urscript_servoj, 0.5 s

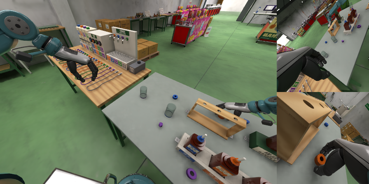R joints 74 47 -77 32 124 -65 -84, 579 -447 817, -1 0 -100, 59 81 0, 48, tips 15 15 124, 24 78 125, 7 78 125. L joints 109 78 -81 111 112 -73 -21, 440 310 1093, -1 0 -100, -57 82 0, 26, tips 15 -26 125, 23 -67 125, 6 -67 125. Torso joints 282. Base. Head 12 45. Camera 158 17 1340, 70 15 -70, 21 -98 0
servoj([1.2992, 0.8119, -1.3512, 0.5538, 2.1686, -1.1369, -1.4680]) # right
rq_move(128) # right
set_thumb([0.015, 0.015, 0.124]) # right
set_index([0.024, 0.078, 0.125]) # right
set_middle([0.007, 0.078, 0.125]) # right
servoj([1.9060, 1.3644, -1.4193, 1.9355, 1.9624, -1.2675, -0.3634]) # left
rq_move(187) # left
set_thumb([0.015, -0.026, 0.125]) # left
set_index([0.023, -0.067, 0.125]) # left
set_middle([0.006, -0.067, 0.125]) # left
set_torso([0.282])
set_base([0.000, 0.000, 0.0000])
set_head([0.2102, 0.7784])

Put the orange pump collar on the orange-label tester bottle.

servoj([1.2990, 0.8128, -1.3518, 0.5567, 2.1677, -1.1352, -1.4662]) # right
rq_move(163) # right
set_thumb([0.015, 0.023, 0.124]) # right
set_index([0.024, 0.071, 0.125]) # right
set_middle([0.007, 0.072, 0.125]) # right
